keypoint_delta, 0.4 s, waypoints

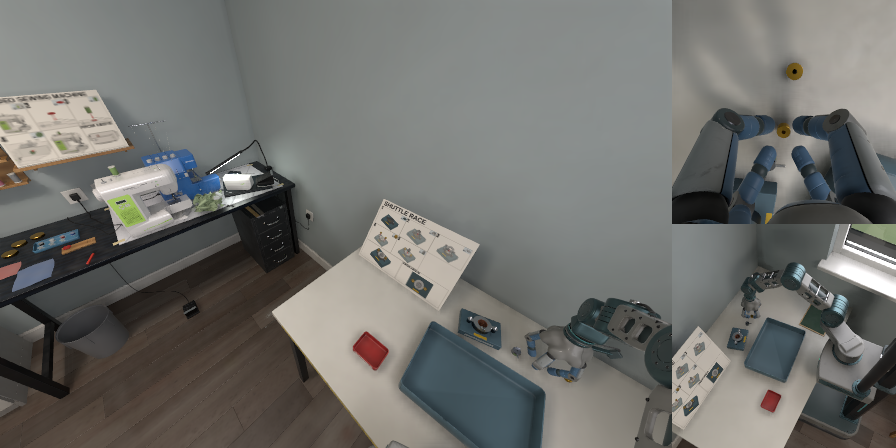R 649 775 284, 0 100 0, -90 0 -43, 36, tips 0 -28 158, 27 0 158, 0 27 157, -27 0 157. Base. Camera 1565, 0 62 78, 100 0 0

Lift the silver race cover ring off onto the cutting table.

R464463533528501511468500491t500485500i516500500m500517500r484500500
